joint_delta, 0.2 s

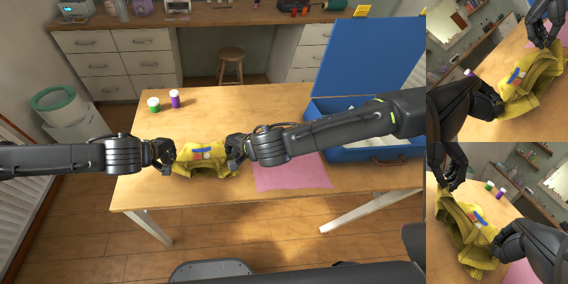R joints 100 45 -120 135 34 -59 94, 429 -84 81, 3 8 -100, 95 30 5, 0, tips 13 37 102, 17 48 105, 3 47 105, -10 42 102, -23 44 92. L joints 84 53 -103 135 36 -64 80, 428 99 81, 2 -8 -100, -95 31 -5, 0, tips 14 -36 103, 17 -48 106, 4 -47 105, -11 -42 102, -23 -43 92. Torso joints 677. Base. Camera 129 -6 540, 62 -5 -79, -8 -100 0

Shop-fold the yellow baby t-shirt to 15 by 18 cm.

R533496513483569506472500t501511496i500490496m500496498r500500500l500500500 L530491515484560488482500t500488495i499511496m500503499r500500500l500499500 B500500500
